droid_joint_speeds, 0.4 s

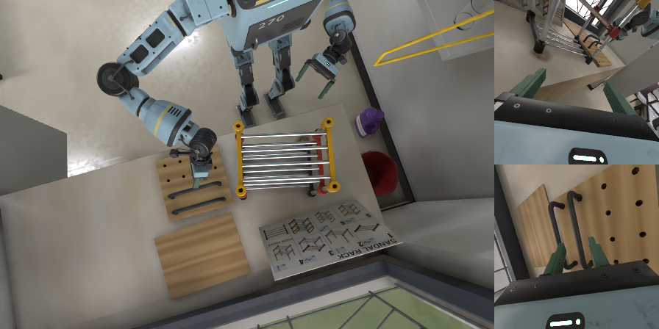R joints 71 77 -74 113 43 -80 147, 445 -504 142, 32 -44 -84, -90 14 -41, 43. L joints -14 21 -18 132 -116 39 -34, 285 52 113, 50 -83 -24, -74 -56 37, 110. Torso joints 488. Base. Camera 632 -370 1190, -15 6 -99, 41 91 -1

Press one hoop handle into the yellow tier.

[-0.14, -0.13, -0.04, -0.35, -0.11, 0.28, -0.05, 0.61, 0.00, 0.00, 0.00, 0.00, 0.00, 0.00, 0.00, 0.00, 0.000, 0.000, 0.000, 0.000]
